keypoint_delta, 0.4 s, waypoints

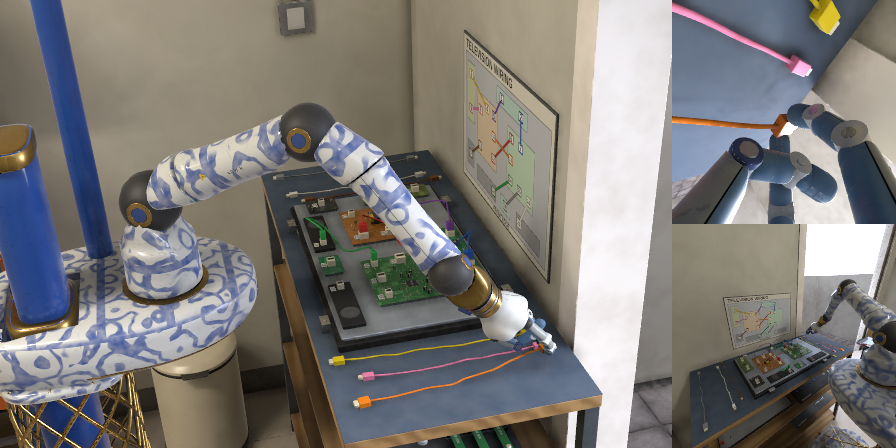R 296 1012 1333, 64 75 17, 72 -67 19, 23, tips 0 29 103, 15 3 149, -15 4 149. Base. Camera 1053, -3 49 87, 100 6 0

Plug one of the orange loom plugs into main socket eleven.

R480463494505494502485514496t500500500i487497494m514498494 B500500500
